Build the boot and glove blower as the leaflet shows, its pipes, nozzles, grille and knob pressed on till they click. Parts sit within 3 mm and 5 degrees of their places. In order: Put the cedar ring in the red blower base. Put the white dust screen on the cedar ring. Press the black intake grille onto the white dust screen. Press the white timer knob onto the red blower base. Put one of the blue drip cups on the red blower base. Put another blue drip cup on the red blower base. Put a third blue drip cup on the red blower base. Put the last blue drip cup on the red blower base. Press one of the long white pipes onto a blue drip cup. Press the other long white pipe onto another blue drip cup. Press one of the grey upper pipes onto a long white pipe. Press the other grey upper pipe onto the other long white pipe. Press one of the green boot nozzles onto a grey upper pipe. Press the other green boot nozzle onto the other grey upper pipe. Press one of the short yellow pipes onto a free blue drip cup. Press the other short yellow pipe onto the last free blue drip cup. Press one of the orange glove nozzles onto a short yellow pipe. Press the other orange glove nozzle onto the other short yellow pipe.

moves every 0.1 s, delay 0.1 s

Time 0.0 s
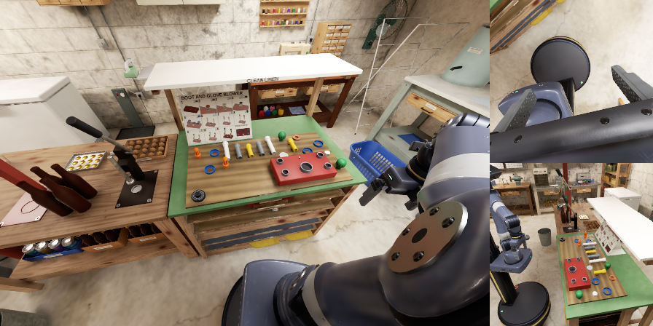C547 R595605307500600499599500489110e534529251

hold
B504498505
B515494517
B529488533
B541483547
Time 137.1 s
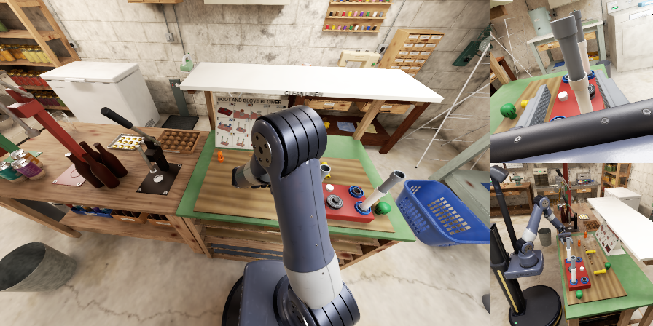C547 R554625343599513498498495400066e516545303

R507522525491511530500
R511521528490506530500
R514520531490501531500
R517517533490496530500
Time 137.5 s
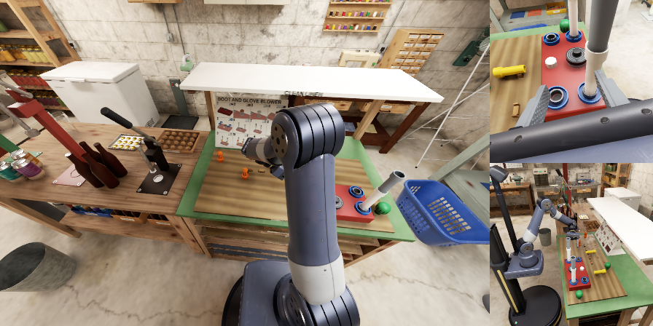C547 R557634354583552478488477403066e525546307

R520515535491491529500
R523514536493486528500
R525512537496482526500
R527510538499479524500
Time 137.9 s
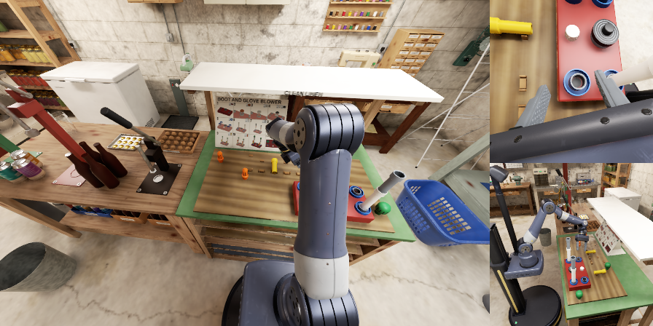C547 R565642370555580476513463408066e536548312

R529509539501476522500
R530508539503474519500
R531507539506473516500
R532507539509472513500
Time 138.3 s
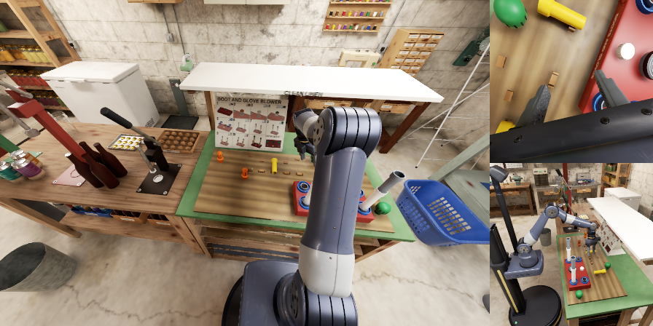C547 R578646387531595491555474420066e548552317

R533507540510471510500
R532507539511472507500
R529508535511475504500
R520515524508484501500
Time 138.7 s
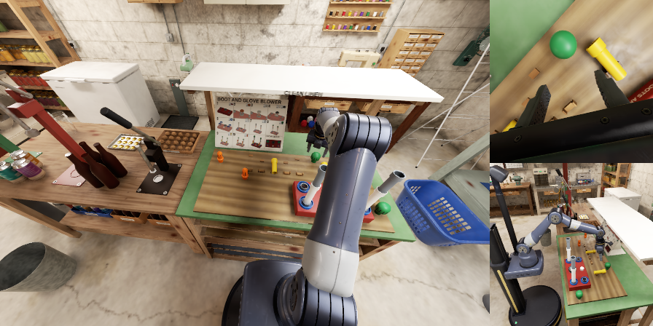C547 R592650405514598514585495448066e560559321

R510520513505492500500
R502514505
R500504500
hold
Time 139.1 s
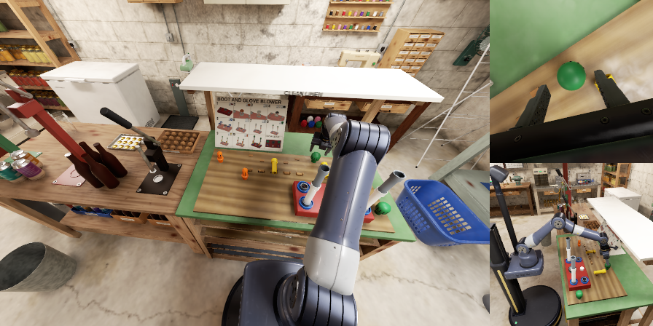C547 R598656412509597524593500462066e565565325

hold
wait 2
R499499499
hold
hold
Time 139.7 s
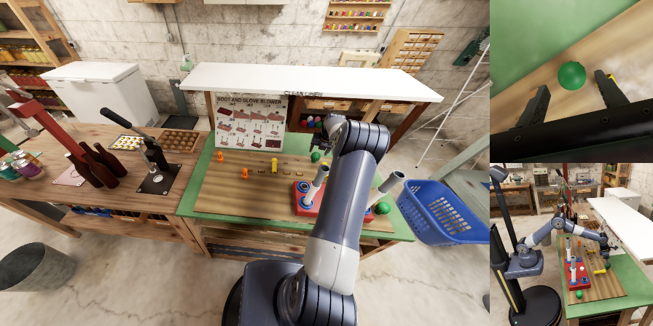C547 R598656412510597524593500462066e564565325

hold
R501509501
R501520503
R502525504
R502522504
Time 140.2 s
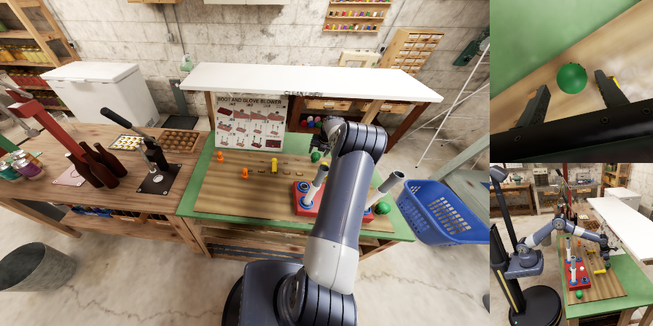C547 R598659413510597524593500462066e565568327

R502517502
R501512501
hold
hold
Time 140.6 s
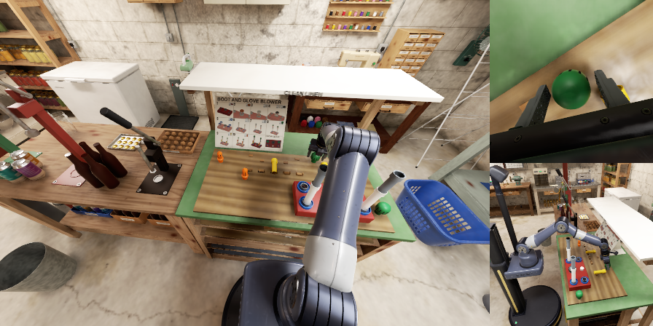C547 R599669414510597524593500462066e566573329

R500499499500500500460
R500500499500500500460
R500500499500500500460
R500499499500500500460
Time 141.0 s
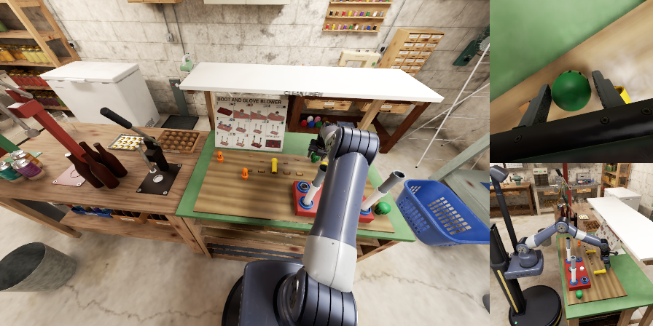C547 R599669415510597524593500462060e566573330

R500499499500500500460
R500499499500500500490
R500499499500500500490
R500499499500500500490
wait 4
R499482498
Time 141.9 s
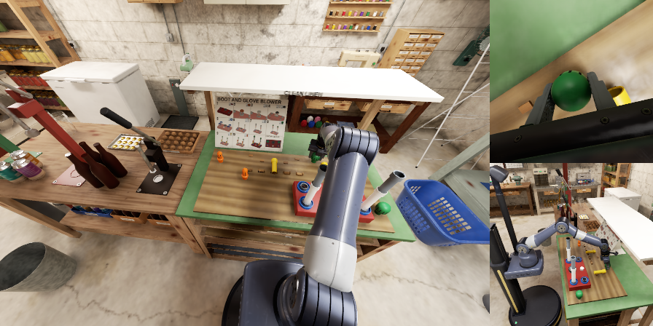C547 R599669414510597524593500462047e566573330

R498465495499500500500
R493456483498500501500
R488454471496500502500
R484452463496499502500
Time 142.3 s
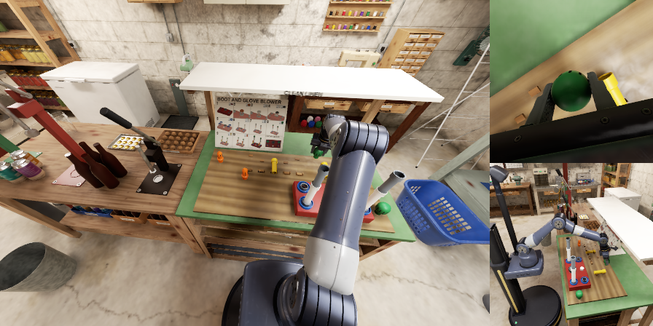C547 R596655410509597522593500462047e564566325

R482454461496499502500
R482455459496499502500
R481455458496498502500
R481456458497498501500
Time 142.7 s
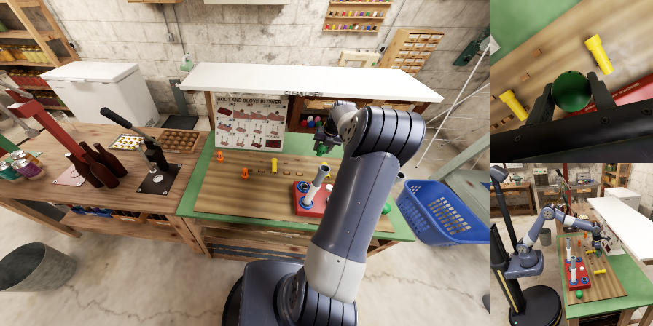C547 R589635393506598517593500464047e559549310

R481456458498498500500
R480457457
R480457457499498500500
R481459458501498500500
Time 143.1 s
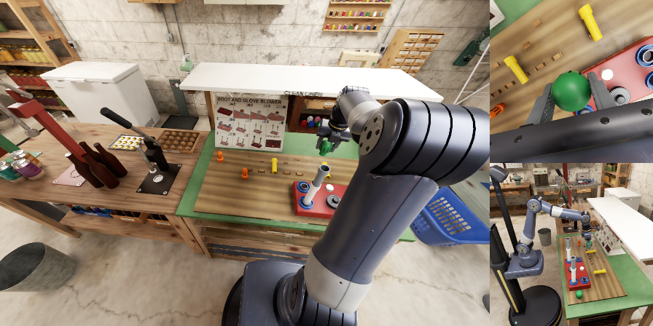C547 R582618378506599516594500466047e551536291

R481460456502498499500
R480461455503497499500
R479464455504497499500
R480471456504498499500
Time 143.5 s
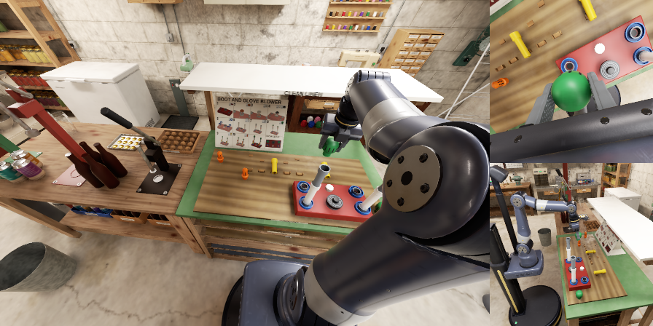C547 R572598357507598520595500470047e543529268

R481480459503498499500
R487496470502498500500
R492509482
R497510492
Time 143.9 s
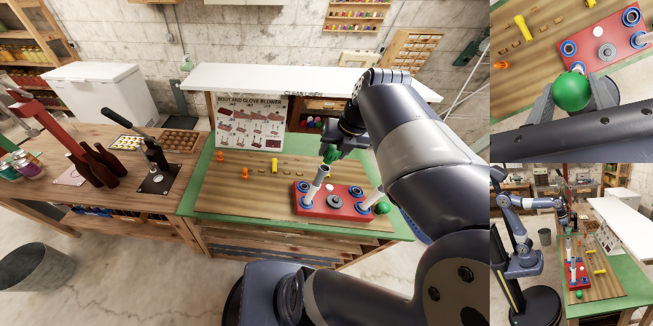C547 R565593342507597525596500473047e537529247

hold
hold
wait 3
R501500501
hold
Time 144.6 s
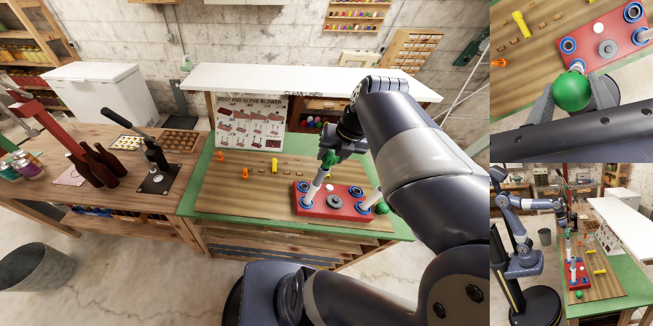C547 R564594341507597525596500473047e536529245

hold
hold
R502503501
R503506501499500500500
R502506501
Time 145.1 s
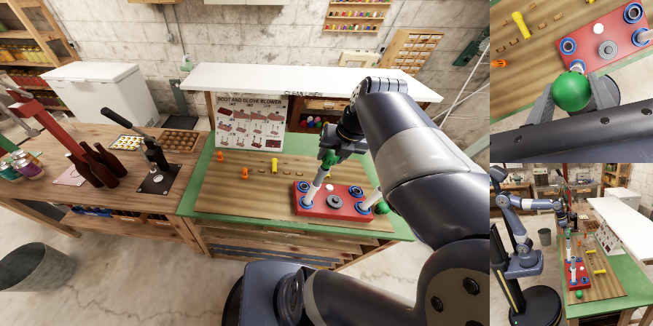C547 R565595341507597525596500473047e536529245

R501505500
R501505500
R501505500
R500506500
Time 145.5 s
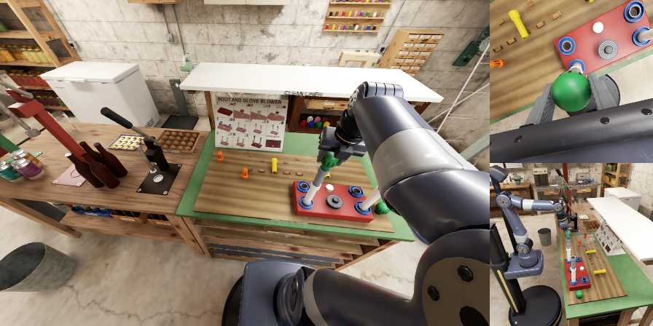C547 R565598341507597524596500473047e537529247

R500506499
hold
R500502499
hold
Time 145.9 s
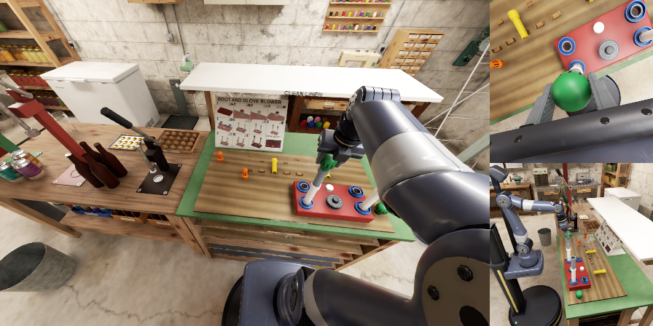C547 R565600341507597524596500473047e537529247

hold
R500506499
R500511499
R500513500
R500513499
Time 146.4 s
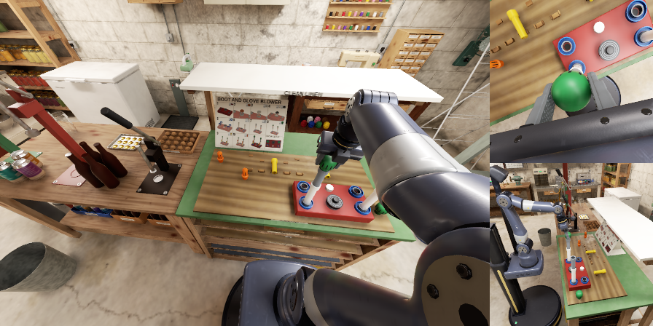C547 R565601341507597525596500473047e537529247

R501511499
R500510499499500500500
hold
hold
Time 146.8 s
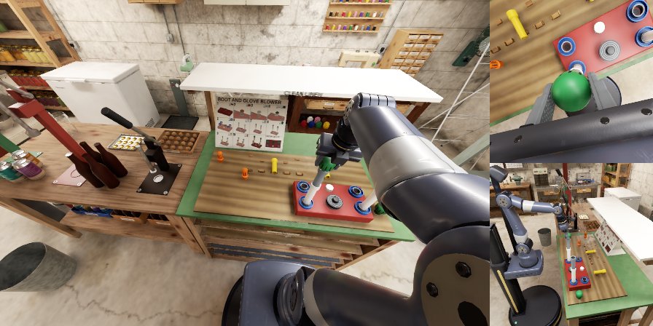C547 R565603342507596525596500473047e537529247

R501504500
R501499499
R500498499
hold
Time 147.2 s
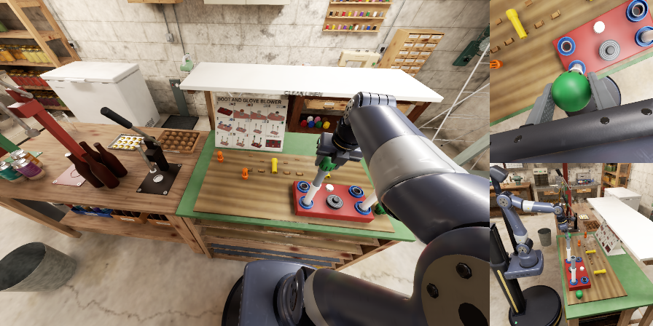C547 R565602341507597525596500473047e537529247

hold
R500499500
R500499500499500500513
hold
hold
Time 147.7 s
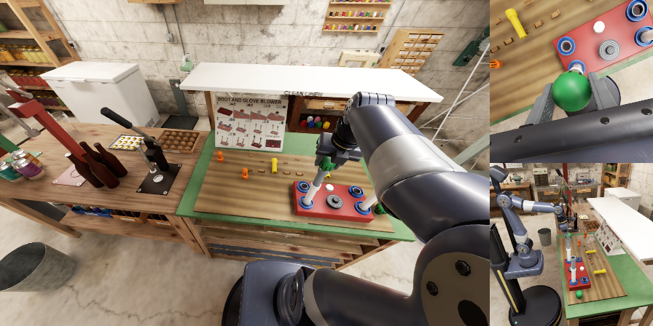C547 R565602341507597524596499473052e537529247

R501501500
hold
hold
hold
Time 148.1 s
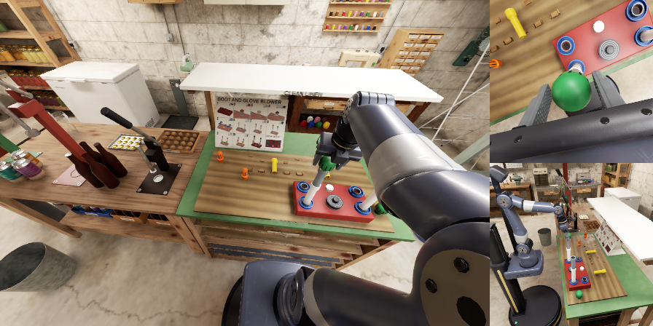C547 R565602341507597524596499473060e537529248

R499482496
R501464494500501500506
R517462501502505501500
R538471511504509503500
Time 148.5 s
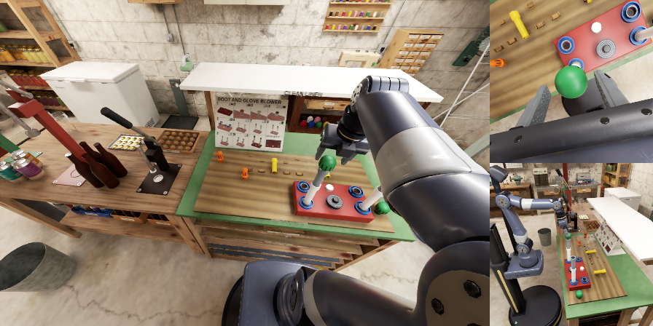C547 R565595340508597524596499472065e536529245

R553489517503511504500
R560505517502510503500
R561517515502508502500
R561522512502508502500
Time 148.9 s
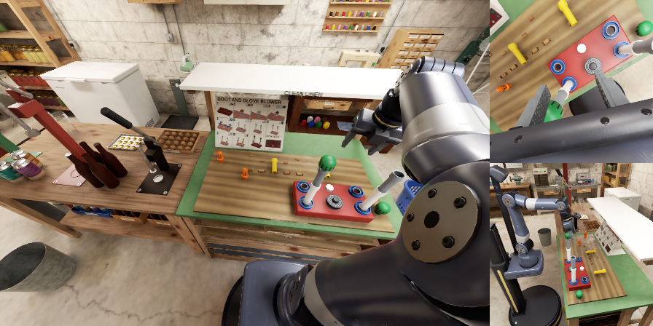C547 R589590347506596527590506458066e540528256

R560526509503508502500
R559529507503507502500
R558532503503506502500
R555535500504506503500
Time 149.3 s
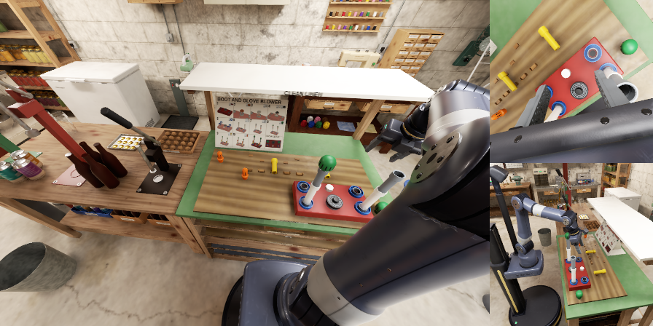C547 R615601350505595530585512448066e552530270

R552538495504506502500
R550541491503505501500
R544546487502500500500
R539550482500495498500
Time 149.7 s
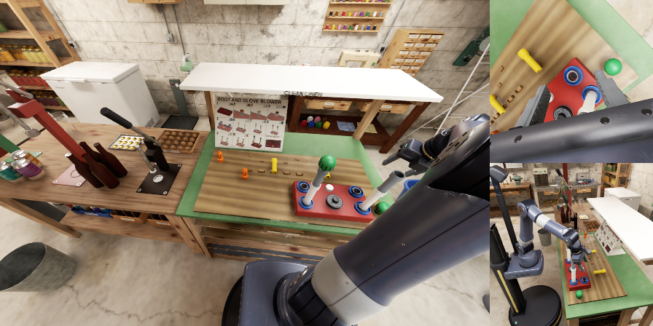C547 R638619347504594534580518443066e568536278

R527552477497486494500
R516554474495477491500
R505549476494473491500
R498540480493475492500
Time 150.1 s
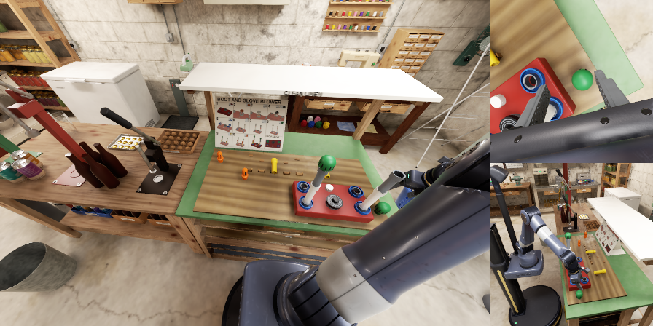C547 R648639339503595532591510461066e581543282

R496535488495482494500
R497529497497490497500
R499517500
hold
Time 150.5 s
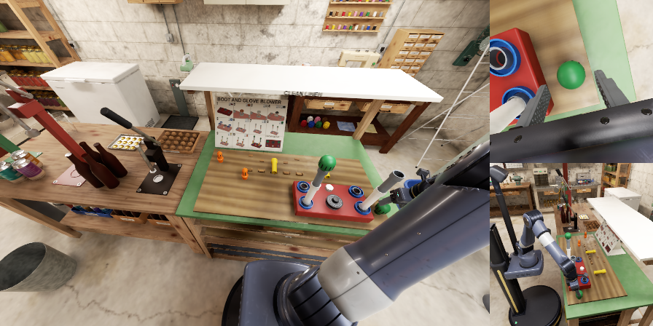C547 R647656333503597525599500488066e586547284

R499499500
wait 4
R499499499
hold
hold
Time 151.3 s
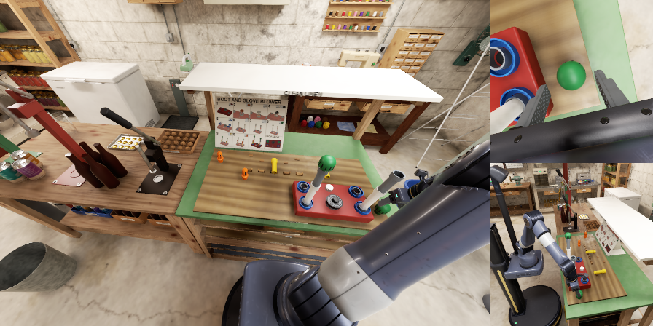C547 R647656333503597525599500488066e587547285

hold
R499510502
R499520504
R499523505
R500521504
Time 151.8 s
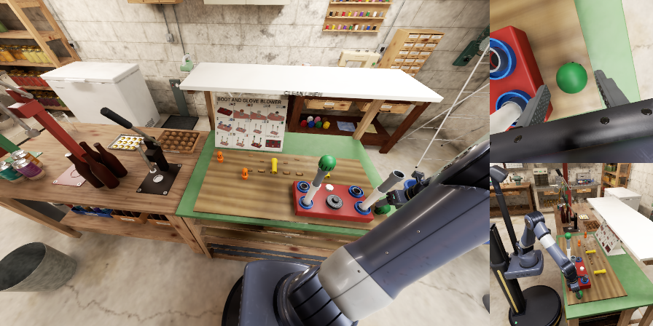C547 R647661334503597525599500488066e589549286

R500517503
R500511502
R500505501
hold
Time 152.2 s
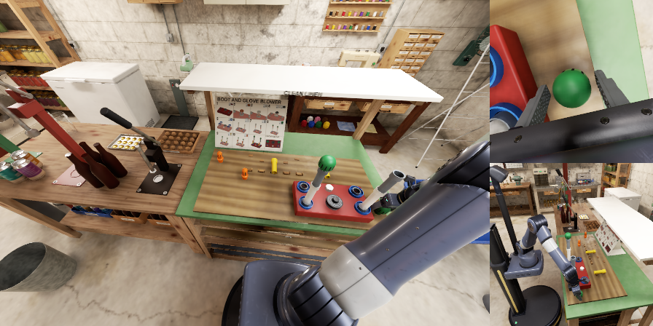C547 R647668336503597525599500488066e592553289

hold
R499499499500500500460
R499499499500500500460
R500499499500500500460
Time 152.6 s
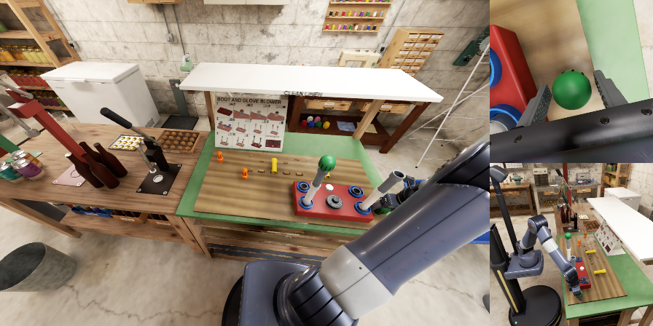C547 R647669336503597525599500488059e592553289

R500499500500500500460
R499500500500500500460
R499500500500500500490
R499500499500500500490
R500500499500500500490
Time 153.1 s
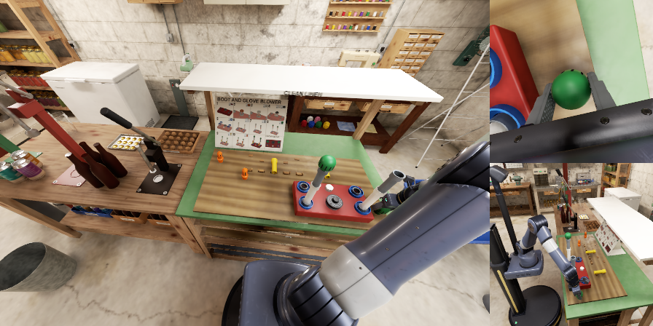C547 R647669336503597525599500488046e592553289

hold
hold
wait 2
R499483500
R500464500500500500500
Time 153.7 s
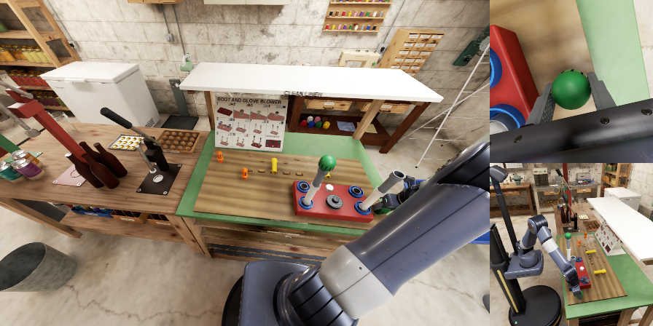C547 R647669336503597526599500488046e592553289

R502450500501500500500
R504444499502499501500
R502441499503498500500
R499438500503496499500
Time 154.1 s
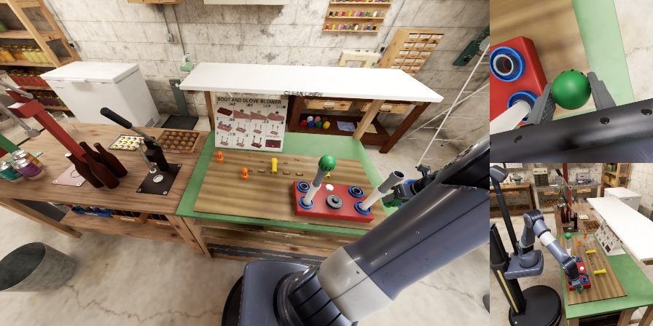C547 R648649336503596527599501488046e585546284

R494437501502494499500
R491440501501493498500
R486440500501492497500
R481442499500490497500
